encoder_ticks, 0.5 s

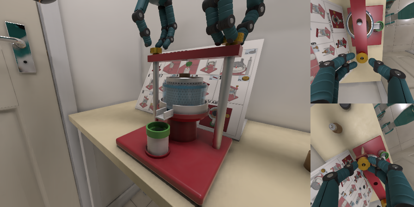R joints 137 33 -73 90 111 -96 -60, 427 70 234, -1 -1 -100, -85 52 0, 19, tips 0 -17 145, 12 20 146, -12 18 146. L joints 117 81 -57 112 -69 108 -132, 446 241 248, 0 1 -100, -97 25 1, 29, tips 0 24 145, 12 -25 147, -12 -19 146. Torso joints 364. Base. Head 34 15. Camera 170 53 174, 80 55 -26, 56 -83 0
3605,2429,1214,3074,3310,953,1365,19,0,-17,145,12,20,146,-12,18,146,3375,2974,1404,3322,1265,3273,544,29,0,24,145,12,-25,147,-12,-19,146,364,0,0,2048,2439,2219

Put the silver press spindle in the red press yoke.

3668,2455,1128,3092,3371,1020,2115,4,0,7,133,12,0,139,-12,0,139,3361,3085,1362,3279,1255,3256,705,35,0,27,145,12,-26,147,-12,-27,146,364,0,0,2048,2437,2218
